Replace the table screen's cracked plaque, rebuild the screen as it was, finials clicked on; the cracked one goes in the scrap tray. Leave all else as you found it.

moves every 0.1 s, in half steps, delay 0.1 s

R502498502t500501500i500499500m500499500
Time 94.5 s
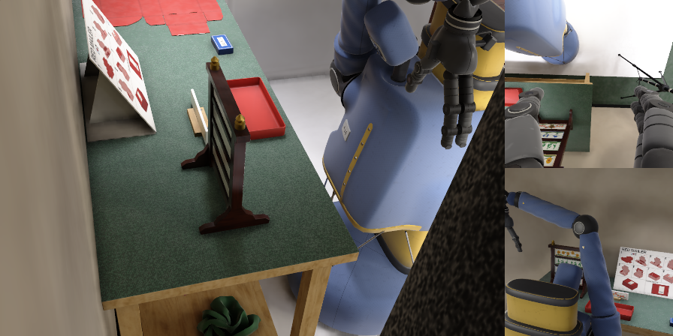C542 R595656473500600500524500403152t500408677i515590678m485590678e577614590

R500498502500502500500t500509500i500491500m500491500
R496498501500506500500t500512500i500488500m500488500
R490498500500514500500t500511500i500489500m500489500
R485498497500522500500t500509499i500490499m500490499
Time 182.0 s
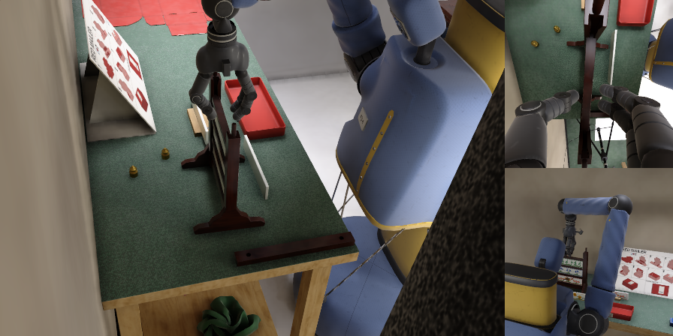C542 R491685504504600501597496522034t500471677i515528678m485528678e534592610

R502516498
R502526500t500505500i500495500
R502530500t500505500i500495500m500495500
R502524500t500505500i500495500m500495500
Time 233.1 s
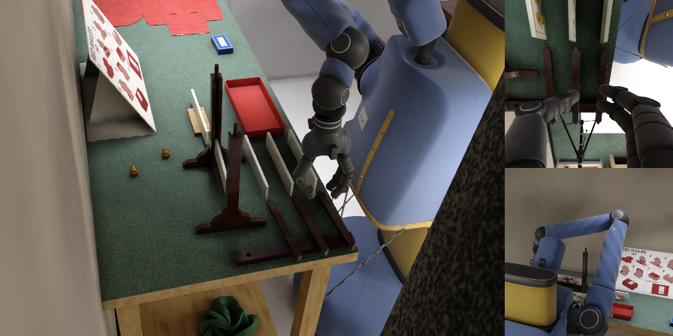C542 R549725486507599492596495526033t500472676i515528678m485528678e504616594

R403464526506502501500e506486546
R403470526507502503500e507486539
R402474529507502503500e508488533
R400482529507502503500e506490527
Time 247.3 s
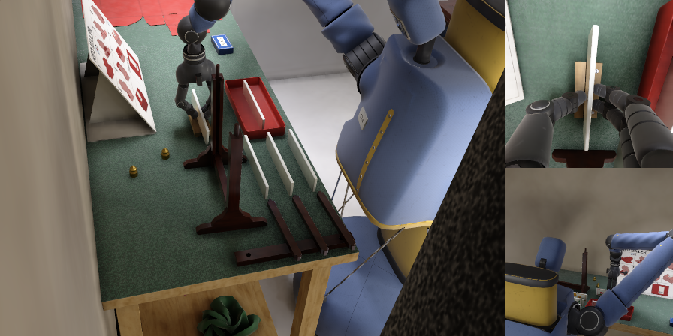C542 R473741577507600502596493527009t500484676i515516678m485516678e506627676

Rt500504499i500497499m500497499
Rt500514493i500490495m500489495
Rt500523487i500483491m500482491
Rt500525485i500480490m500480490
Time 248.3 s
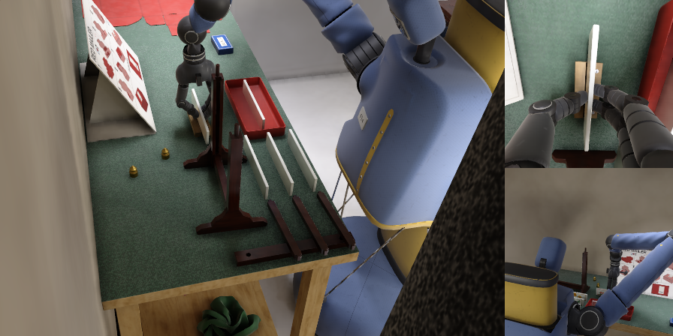C542 R473741577507600502596493527002t500488676i515512677m485512678e506627676

hold
hold
R504486499
R503472497
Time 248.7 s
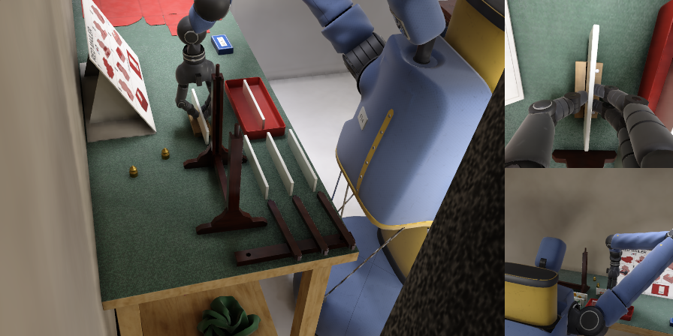C542 R472741577507600502596493527002t500488676i515512677m485512678e506627676

R501454496
R501438494
R496424482e523468484
R490414467e523460468
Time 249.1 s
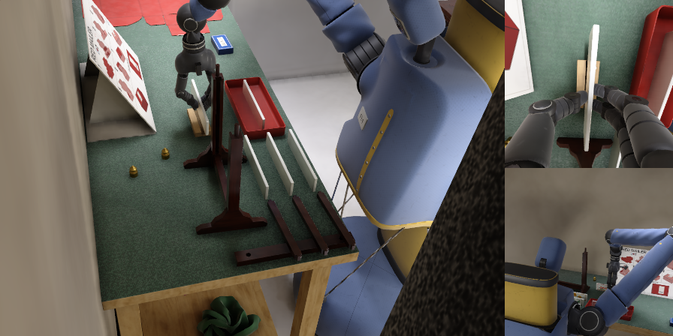C542 R472730576507600501596493527002t500488676i515512677m485512678e509624676

R488408458e520456454
R488406449500502500500e534440441
R489406445e547430430
R493406442e541442427
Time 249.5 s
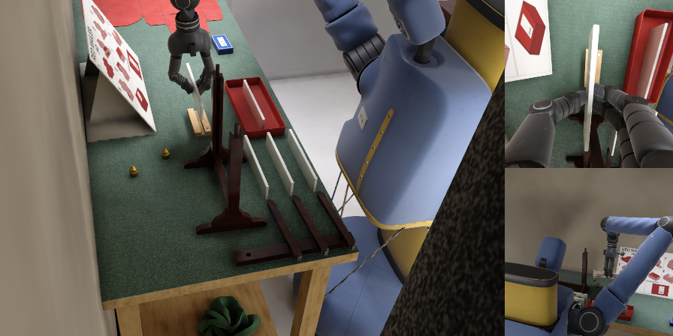C542 R469710566507600501596493526002t500488676i515512677m485512678e516613665

R496410439500502502500e529456430
R498414437e530458425
R503414434500502500500e550448415
R509414430e553450410
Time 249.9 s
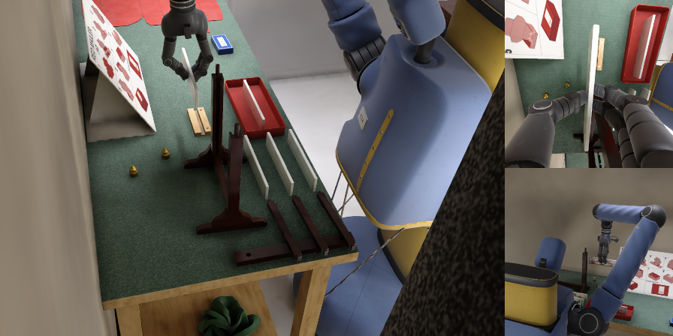C542 R467691553507600501596493525002t500488676i515512677m485512678e524601648

R514416429500502502500e544460414
R518422428e538470415
R524426425500502500500e551468408
R529430421e564468403
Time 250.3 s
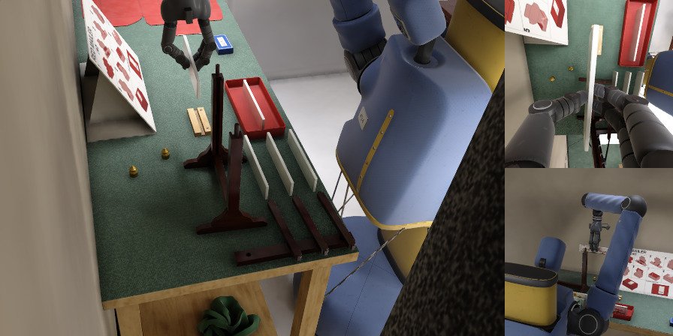C542 R470673537506600502597494524002t500488676i515512677m485512678e536591629

R539434419500502500500e559476408
R545442420e549486417
R552452420500502500500e549488427
R558464421e547490438
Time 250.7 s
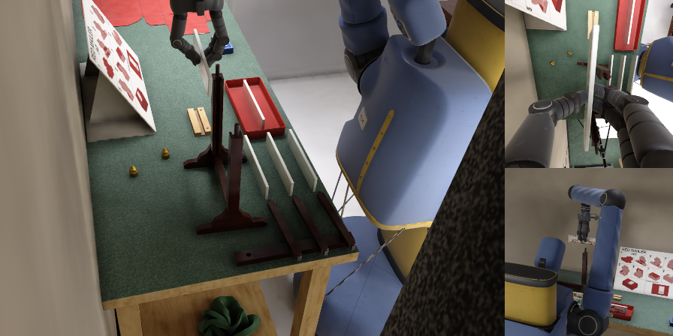C542 R479660519506600502597493523002t500488676i515512677m485512678e549585608

R560480431e528496461
R555494444
R541510462
R528522477500502500500
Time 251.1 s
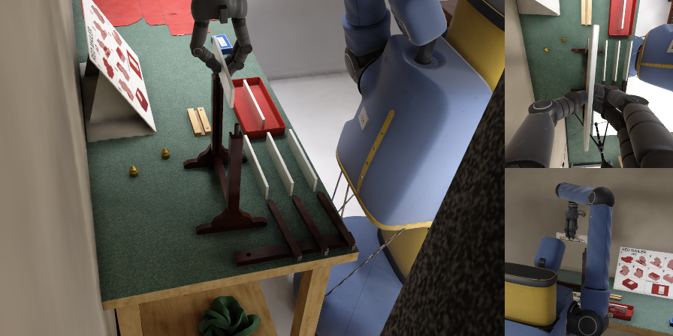C542 R491657505506600502597494522002t500488676i515512677m485512678e557583598

R516532488
R507536496
R502528500
R502516500
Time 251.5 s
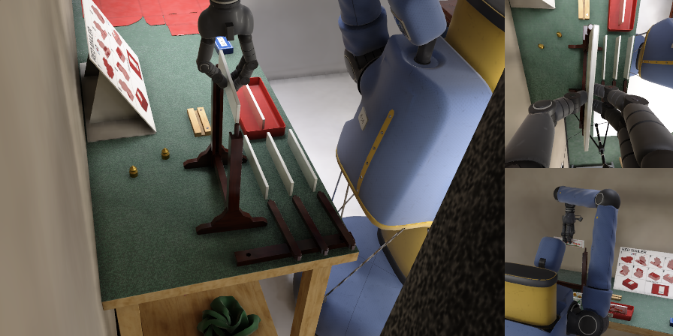C542 R493665503506600502597493522002t500488676i515512677m485512678e549586601

R505506497
R503500497
hold
hold
hold
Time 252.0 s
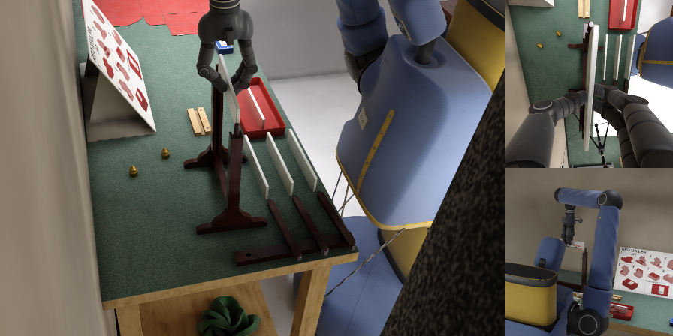C542 R493667503506600502597493522002t500488676i515512677m485512678e546587603

hold
R504498499
R504500499
hold
hold
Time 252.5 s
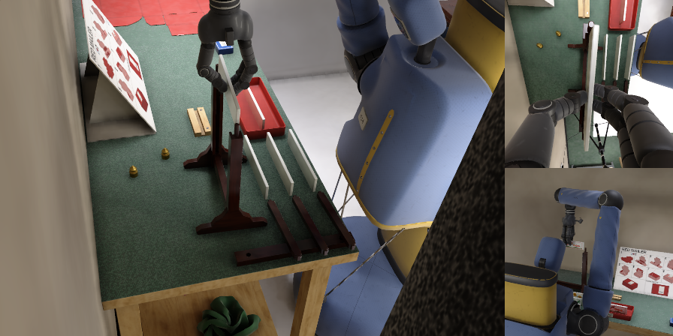C542 R493667503506600502597493522002t500488676i515512677m485512678e546587603

hold
R502498500
R500502500500500498500
R500508500
R500508500502500498500
R500508500
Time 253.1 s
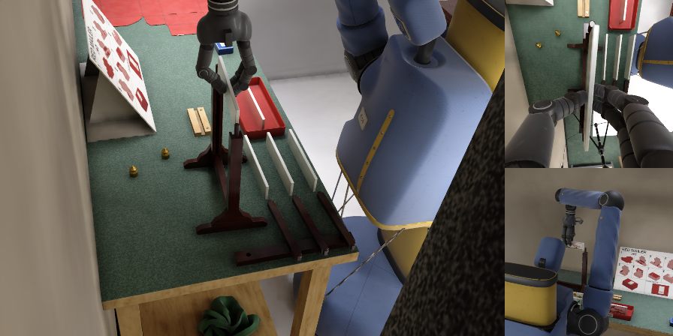C542 R493668504507600502597493522002t500488676i515512677m485512678e544587604

R502508500
R502508500
R504506499
R503506497
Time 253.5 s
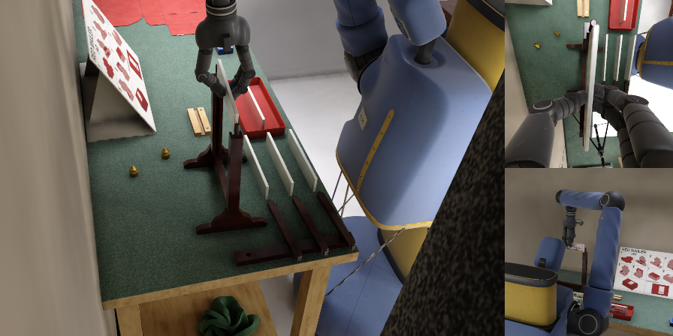C542 R492671504508600502597492522002t500488676i515512677m485512678e542588604

R503506497
R504508499
R502508500
R502506500
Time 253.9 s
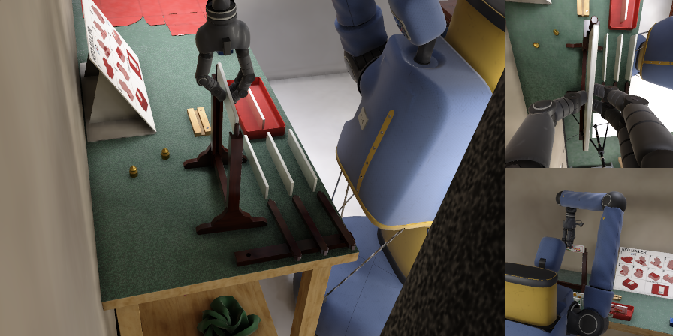C542 R493673504508600502597492522002t500488676i515512677m485512678e540589605

R503508497
R503508497
R502508500
R502506500
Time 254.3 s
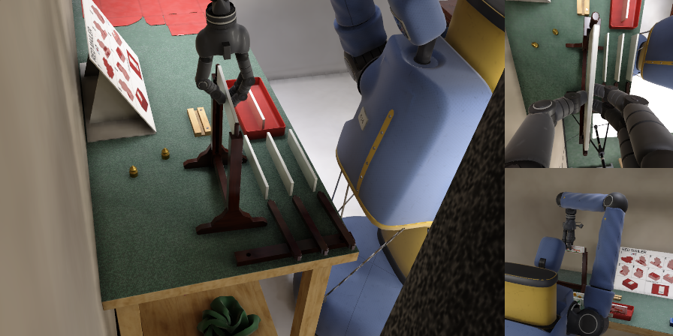C542 R492675504508600502597492521002t500488676i515512677m485512678e538590606

R504500499
hold
hold
hold
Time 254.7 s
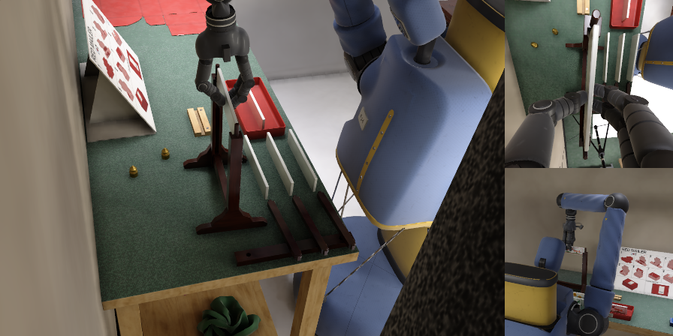C542 R492676504508600502597492522002t500488676i515512677m485512678e537590607

R504500499
R502504498
R502506498
R503508497
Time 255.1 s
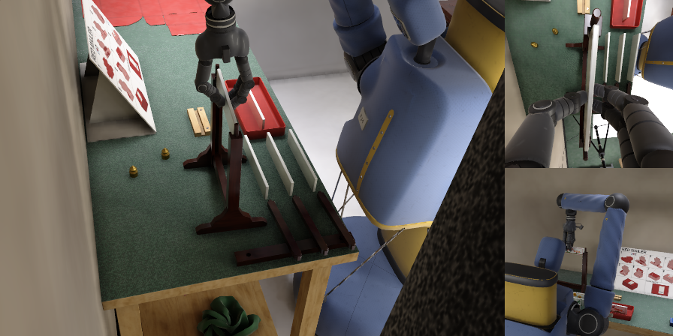C542 R492677504508600502597492522002t500488676i515512677m485512678e537591607

hold
hold
R504498499
hold
hold
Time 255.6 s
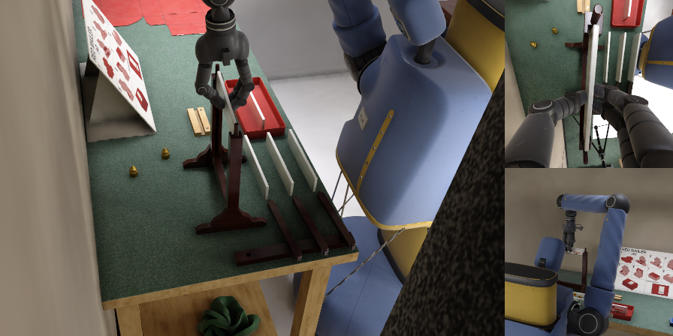C542 R492678504508600502597492522002t500488676i515512677m485512678e535591607

R502500498
R502504498
R502506498
R502508500
R504506499
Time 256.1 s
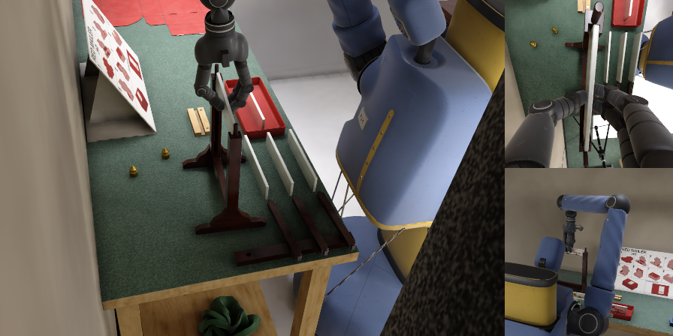C542 R492680504508600502597492522002t500488676i515512677m485512678e534592607

hold
hold
hold
hold
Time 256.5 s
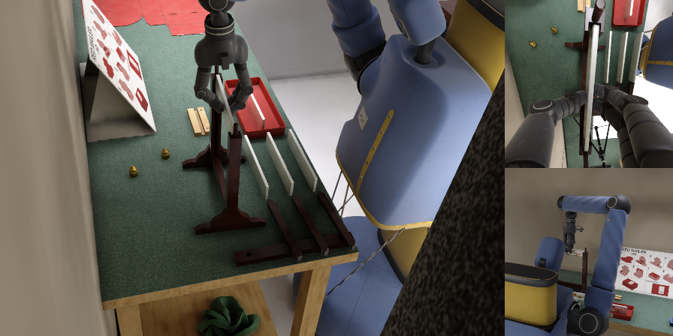C542 R492681504508600502597492522002t500488676i515512677m485512678e533592608

R502502498
R502506498
R502508500
R504506499
R504504499
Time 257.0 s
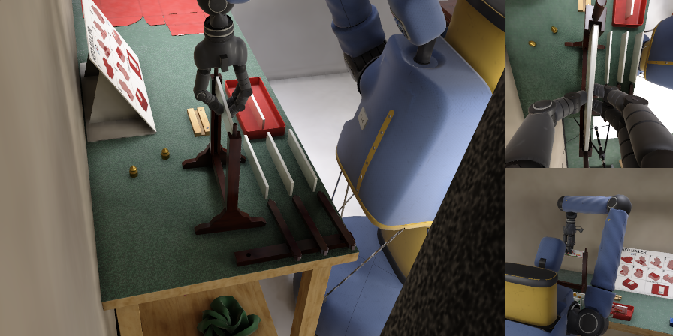C542 R492682504508600502597491522002t500488676i515512677m485512678e532593608

hold
hold
hold
R503500497
R502504498
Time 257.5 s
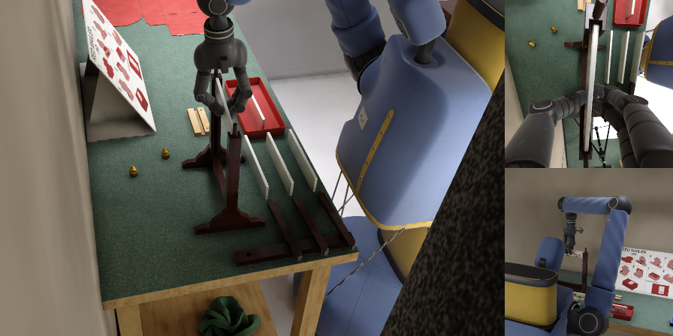C542 R492683504508600502597492522002t500488676i515512677m485512678e531593608

R502506498
R502508500
R502506500
hold
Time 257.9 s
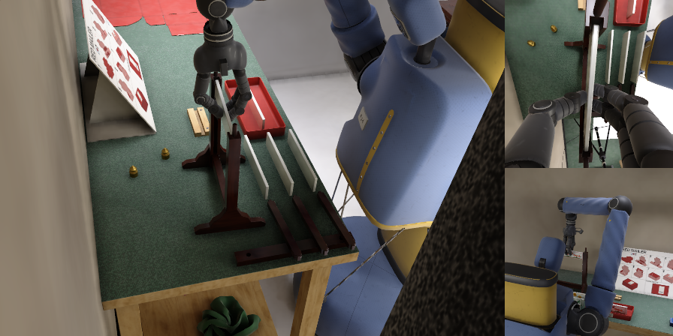C542 R491685503508600502597491522002t500488676i515512677m485512678e530594608

hold
hold
R504506499
R504518499
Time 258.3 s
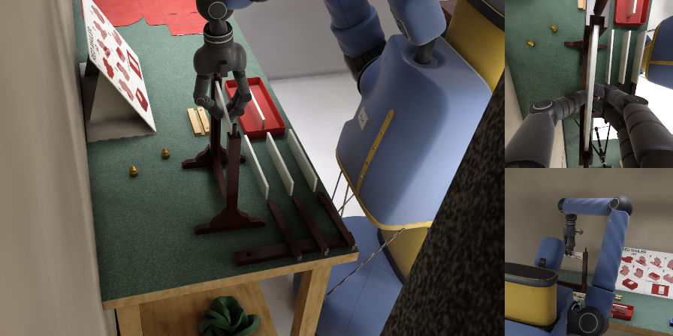C542 R491685503508600502597492522002t500488676i515512677m485512678e530594608

R502536498
R502552498
R502566500e453530509
R502574500e450534507
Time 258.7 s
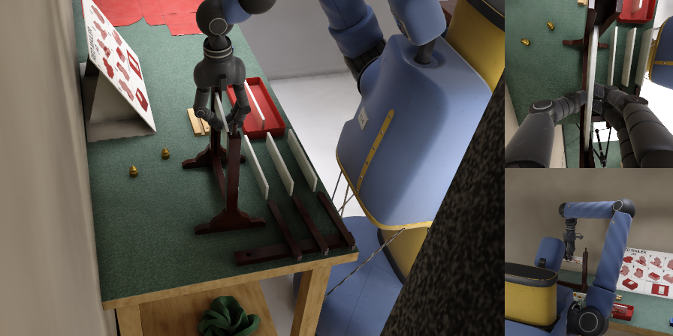C542 R491695503508600502597491522002t500488676i515512677m485512678e524598610

R504578499e450538505
R503578497e449538503
R502570498e455536500
R502564500e459534499
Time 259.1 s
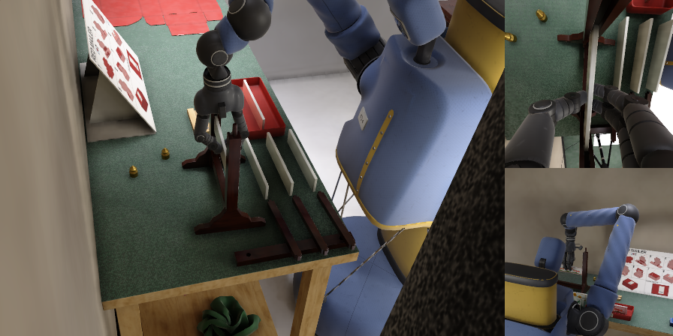C542 R491713503508600503597491521002t500488676i515512677m485512678e513605611

R502556500e465530498
R502546498e472526496
R504536499e479520497
R502526500e483516498
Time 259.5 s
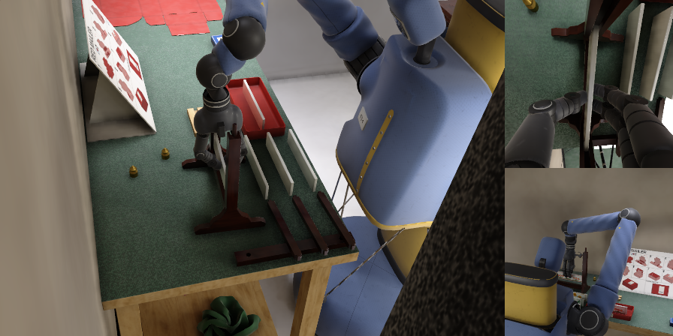C542 R491726503508600502597491522002t500488676i515512677m485512678e506612610

R502516500e487512499
R502510500i500481492m500479490e491510498
Re496504499
R503498497
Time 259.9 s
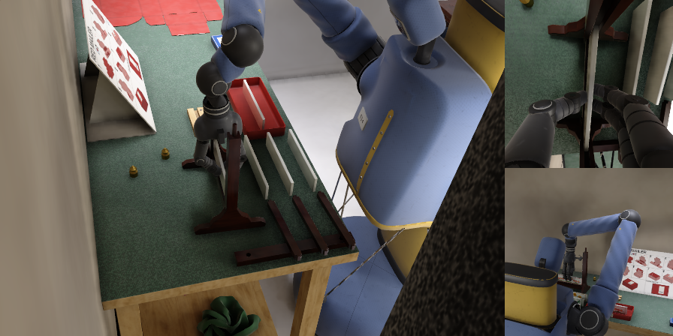C542 R491730503508600502597491522002t500488676i515512678m485512678e504614610

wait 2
R502498500t500519491i500486494m500484493
R502500500t500507497i500495498m500494498
Rt500499500i500501500m500501500
R502498498t500498500i500502500m500502500
